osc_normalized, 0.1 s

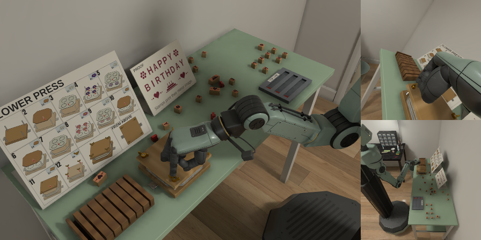R 291 622 99, 15 35 -92, 43 82 38, 0, tips 28 53 96, 23 58 149, 8 53 89, -13 48 80. Base. Camera -181 922 823, 60 -41 -69, -57 -82 -1

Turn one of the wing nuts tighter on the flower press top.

[-0.004, -0.043, -0.003, -0.004, 0.006, -0.079, 1.00, 0.000, 0.000, 0.000, 0.000, 0.000, 0.000, 0.000, 0.000, 0.000, 0.000, 0.000, 0.000, 0.000, 0.000, 0.000]
